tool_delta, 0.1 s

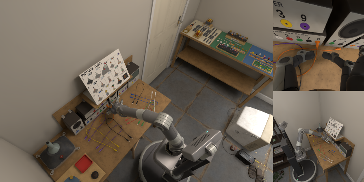R -153 1366 793, -48 70 53, 64 -14 76, 21, tips 0 -24 158, 30 125 156, 0 21 160, -30 125 157. Camera 1460, 6 81 59, 100 -7 0

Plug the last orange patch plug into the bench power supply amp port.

R498520509499497498491t500504500i500500500m500496500r500500500
